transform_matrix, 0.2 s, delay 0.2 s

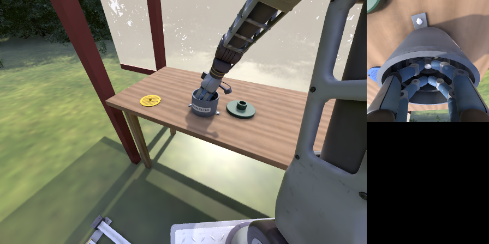R 870 65 46, 22 25 -94, -77 64 -1, 9, tips 18 -12 147, 18 13 146, -18 6 144, -18 -7 144. Base. Head -3 42. Camera 333 186 394, 74 -4 -67, -5 -100 0
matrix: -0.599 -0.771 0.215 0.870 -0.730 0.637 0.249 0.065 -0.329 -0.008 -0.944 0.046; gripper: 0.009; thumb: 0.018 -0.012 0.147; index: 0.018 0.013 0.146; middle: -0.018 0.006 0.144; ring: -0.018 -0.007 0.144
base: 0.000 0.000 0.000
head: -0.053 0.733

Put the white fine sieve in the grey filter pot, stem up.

matrix: -0.599 -0.771 0.215 0.870 -0.730 0.637 0.249 0.065 -0.329 -0.008 -0.944 0.045; gripper: 0.017; thumb: 0.018 -0.017 0.146; index: 0.018 0.018 0.146; middle: -0.018 0.010 0.144; ring: -0.018 -0.011 0.144
